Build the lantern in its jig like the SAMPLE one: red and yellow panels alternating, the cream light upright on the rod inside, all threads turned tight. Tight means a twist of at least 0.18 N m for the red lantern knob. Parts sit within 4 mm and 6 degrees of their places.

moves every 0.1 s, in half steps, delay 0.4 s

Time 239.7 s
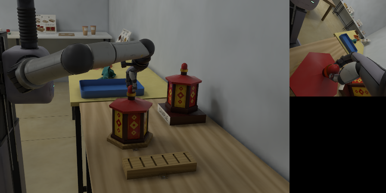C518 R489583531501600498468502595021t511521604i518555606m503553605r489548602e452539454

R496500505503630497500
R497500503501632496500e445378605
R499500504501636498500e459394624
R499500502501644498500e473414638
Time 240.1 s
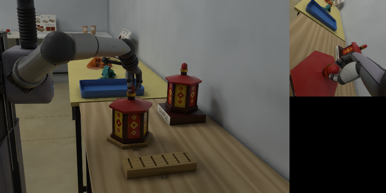C518 R490583531500600498545502589021t511520604i518555606m503552605r489547602e441529449

R499500502501650496500
R499500502500652496500t506515496m500496499e496454657
R499500504497654497500
R500500504497654497500e520496645
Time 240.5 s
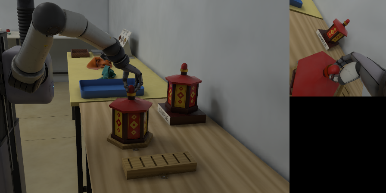C518 R489583531499600499592501540021t510520604i518555606m503553605r489547602e433510462

R500500506498654499500
R498500506498652499500m501497499e538528613
R498500506498624499500t503507499i500495499m500499500
Rt499500500i500501500m500501500
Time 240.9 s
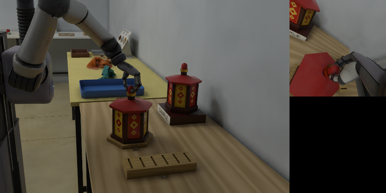C518 R489583530499600501596501472021t510520604i518555606m503553605r489547602e431502485

R500500504498508499500t500498500i500502500m500502500r500502500
R500500504500442500500t500497500i500503500m500503500r500504500e485486466
R500500504500392500500t501496500i500503500m500503500r500505500
R499498504500364500500t501493500i500509499m500509499r500514500e469476401
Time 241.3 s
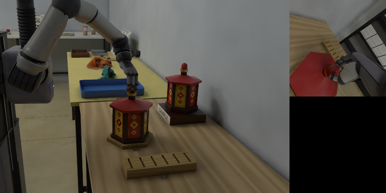C518 R489583530500600500538500407021t511520604i518555606m503553605r489547602e435504503

R499498504500352500500t502496500i500507499m501510499
R497498503498348499500m501507499r500511500e481502364
R496500505498348499500i500501500m500502500
R494500504498350499500m500499500
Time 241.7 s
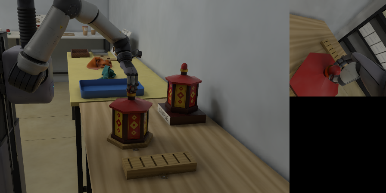C518 R490583531500600500548500412028t510517604i518559606m503557606r489551602e434503501

R497500503500354500500e511566346
R497498503501358498500r500501500e528594348
R499498502501364498500
R500498500501366498500t500501500e545624387
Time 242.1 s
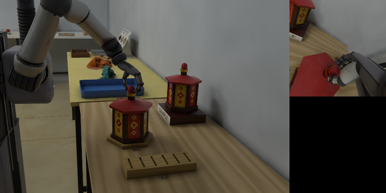C518 R490583531500600500596500473040t512513604i518565605m503566605r489564602e431502482

R502498501501368498500
R500498500501364498500
R500498500503360499500
R500498500503354499500
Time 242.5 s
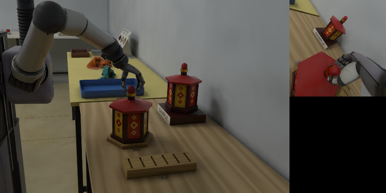C518 R489583532499600500592501540039t512513604i518565605m503565605r489565602e434514459

R499498502503350499500
R497498503503348499500e577548563
R496498505504348501500
R497498503504348501500
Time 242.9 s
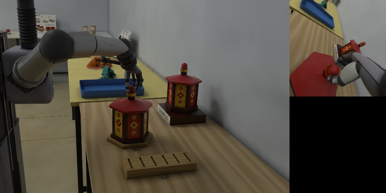C518 R489583531499600498535502594038t512514604i518565605m503565605r489565602e442531449

R497498503501352503500t500503500i500496500m500497500r500497500
R497498503501386503500t500505500i500495500m500496500r500496500
R497498503500428500500i500495500m500496500r500496500
R497498501500466500500t500504500i500495500m500496500r500496500
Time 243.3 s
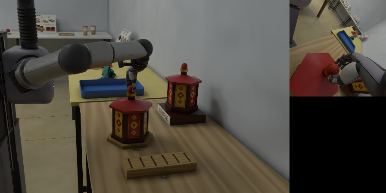C518 R489583531501600498458502591038t512514604i518565605m503565605r489565602e453539456

Rt500504500i500495500m500496500r500496500
Ri500495500m500496500r500496500
Rt500499500i500494500m500496500r500496500
Ri500499500m500496500r500496500
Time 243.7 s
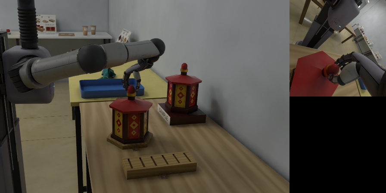C518 R489583531500600500411500546031t512518604i518561605m503561605r489562602e461542470

R497500501m500496500r500496500
R499500502498506499500m500496500r500496500
R499502502498544499500m500496500r500496500e488504465
R499502502500590500500t501503500i499496499m500499500r500496500
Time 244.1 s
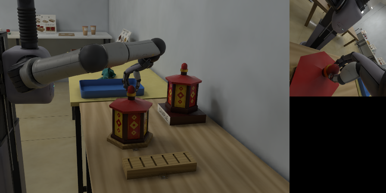C518 R489583531500600500408500540025t512519605i518557606m503557605r489557602e462541471

R499502502501628498500t501514497i499491498m500498499
R500500500503648499500t503525492i499485495m500495497
R499500502502658501500t504531488i499481493m500492496
R499498504504660501500e419466416
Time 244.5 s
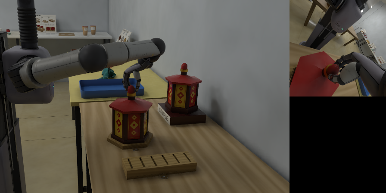C518 R489583531500600500409500542025t512518604i518557606m503553605r489553602e462541470

R497498503504654500500i499480493m501491497r500498500
R496498505504646500500
R495498507505638498500
R495498507505632498500
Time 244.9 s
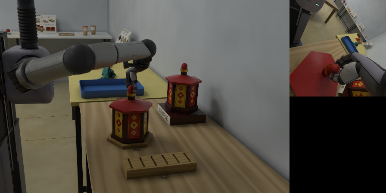C518 R490584531501600498462502592020t511521604i518556605m503553605r489550602e453539456

R497498507503626497500
R498498506503606499500e448390581
R499500502503586499500t508530488
R499500502503570499500
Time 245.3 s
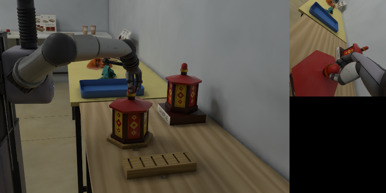C518 R490584531500600498540502591020t510521604i518555605m503552605r489548602e442530449

R500502500501562498500e478452562
R499500502500558500500t509529489e489464556
R499500504498556499500e495474552
R499500504498556499500
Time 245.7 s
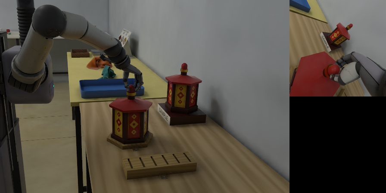C518 R490583531500600500585500553020t509521604i518555605m503552605r489548602e433513459

R499500504498556499500
R500500506501556498500t510530488
R500500506501556498500
R500500506500556500500e501484558
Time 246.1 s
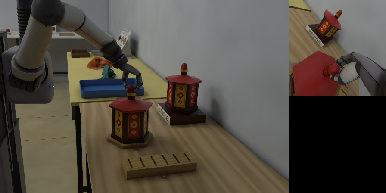C518 R490584531500600500597500523020t509521604i518555606m503553605r489548602e431506468

R500500504500556500500
R500502504500556500500
R500502504500554500500
R500500506498544499500
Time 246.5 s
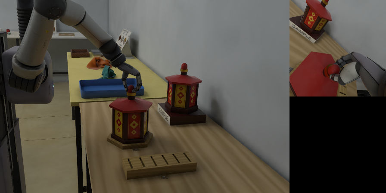C518 R489583531500600500600500494020t510521604i518555606m503553605r489548602e430503477

R500500506498534499500t512530488m500490496
R500500506500526500500
R500500504500522500500
R500500504500520500500
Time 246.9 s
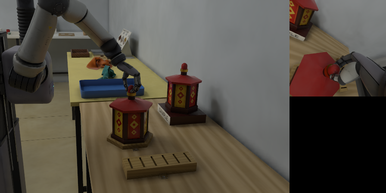C518 R489584531500600500595500469020t509521604i518555606m503553605r489548602e430501485

R500500504500520500500e507504515
R500500506500520500500t514530488
R500500506500520500500
R500500506500520500500
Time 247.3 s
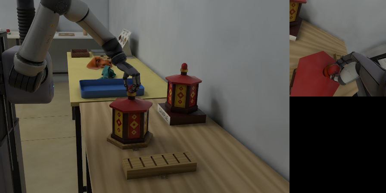C518 R489584531501600500587500451020t508522604i518555606m503553605r489548602e430500490

R500500506500520500500
R500500506499520502500
R500500506499520502500t515530487i498480492
R500500504499520502500
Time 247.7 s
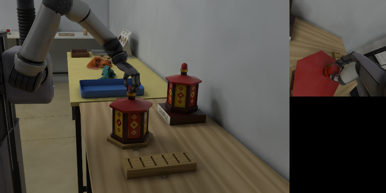C518 R489584530501600500582500443020t509522604i518555606m503553605r489548602e430501492

R500500504500520500500
R500500504500520500500
R499500504500496500500
Rt516529488
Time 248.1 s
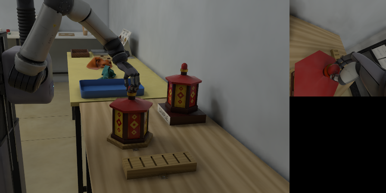C518 R489584531500600500576500435020t509522604i519555606m503553605r489548602e431501495

hold
Ri499477492m501496498
hold
R502500505500504500500t509527488i500477491
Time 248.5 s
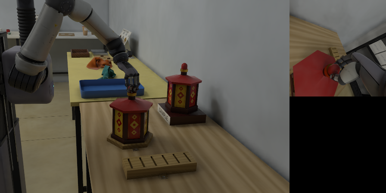C518 R489584530500600500571500429019t509522604i518556606m503552605r489548602e431501497

R503502503500516500500
R503502503500524500500
hold
Rt508527489i502478492m500498499
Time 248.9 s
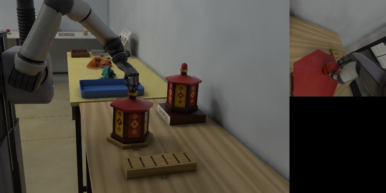C518 R489583530500600500574500433016t515524604i515556606m503548603r489548602e430501495

hold
R503502503497504501500
hold
hold
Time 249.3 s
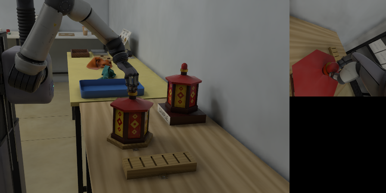C518 R489583530501600501569500428016t514524604i514556606m504548603r489548602e431501497

R501500503500502500500
Rt508527489
hold
Rt505518494i502484495m500499500
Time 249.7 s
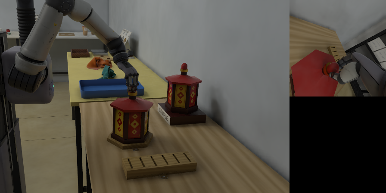C518 R489583530500600500567500426016t513524604i514556606m503548603r489548602e431501498

R503500503t501504499i501496499
R503498503t500499500i500501500m500501500r500501500
Rt500498500i499502500m500503500r500503500
R501488503t501497500i499503500m500504500r500504500
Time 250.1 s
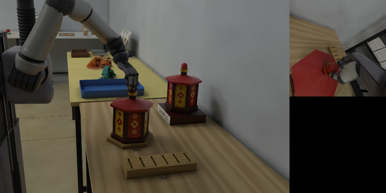C518 R489583530500600500567500425016t513524604i514556606m503548603r489548602e431501498

R501460503t501496500i499505500m500508501r500508500e493496485
R498430495t501487500i501512499m500516501r500519500e480488469
R485410473t501484500i502511499m501517500r500517501e474488432
R467412445t500490500m501516500r500514500e476496395
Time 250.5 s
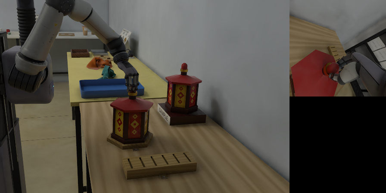C518 R489583530500600500566500425019t512522604i515558606m503549604r489548602e431501498

R454432418t500497500i502503500m500507500e483510363
R449458408i502500500e491528353
R455476416e496536370
R467488436e499536401
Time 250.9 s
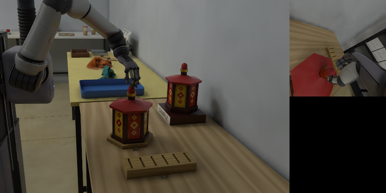C518 R489577530501600500566500425037t513514604i514566606m503561605r489561602e429500494

R480492462e499524440
R489496483
hold
hold
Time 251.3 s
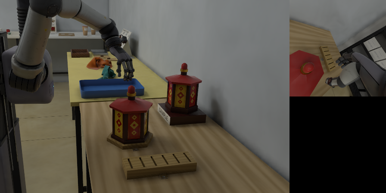C518 R482567517500600501566500425051t513507604i517571605m503571605r489571602e426502473

R499500502
hold
hold
hold
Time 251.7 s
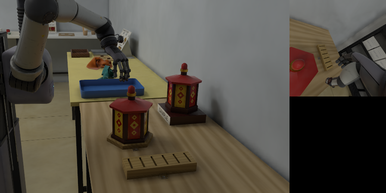C518 R480566512501600500566500425051t513508604i517570605m503571605r489571602e426505465

hold
R501500503
hold
hold
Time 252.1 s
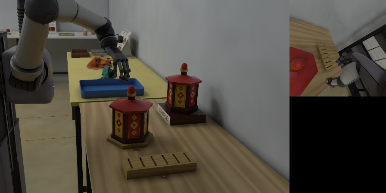C518 R480566512500600500566500425051t513508604i517570605m503571605r489571602e426505465

hold
hold
hold
hold
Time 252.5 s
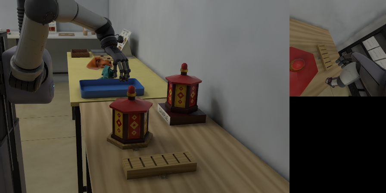C518 R480566512500600500566500425051t513508604i517570605m503571605r489571602e426505465

done
